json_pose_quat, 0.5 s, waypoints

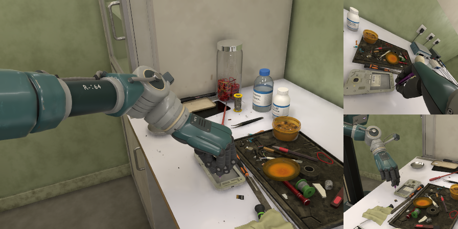R 612 -342 58, 14 -2 -99, 85 -51 13, 0, tips 15 40 124, 25 56 126, 6 50 124, -10 41 61, -21 40 55. Camera 398 -757 447, 26 83 -49, 94 -33 -8
{"arm": {"position": [0.612, -0.342, 0.058], "rotation": [0.044, 0.867, 0.494, 0.055], "gripper": 0.000, "thumb": [0.015, 0.040, 0.124], "index": [0.025, 0.056, 0.126], "middle": [0.006, 0.050, 0.124], "ring": [-0.010, 0.041, 0.061], "little": [-0.021, 0.040, 0.055]}}

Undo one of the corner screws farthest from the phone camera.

{"arm": {"position": [0.610, -0.347, 0.054], "rotation": [0.024, 0.669, 0.740, 0.063], "thumb": [0.015, 0.042, 0.123], "index": [0.024, 0.053, 0.125], "little": [-0.021, 0.040, 0.056]}}
